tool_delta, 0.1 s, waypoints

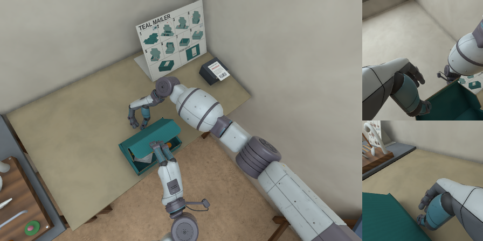R -56 897 366, -2 79 -61, -89 27 38, 15, tips 21 40 153, 30 76 154, 6 76 154. L 36 696 182, -37 56 75, 21 83 -51, 53, tips 22 -21 153, 30 -94 155, 6 -95 154. Base. Camera 950, 15 90 41, 99 -16 0

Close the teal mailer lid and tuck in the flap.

R501500501500500500501t500499500m500501500 L512475499475492500499t500500500i500500499m500500500 B500501500
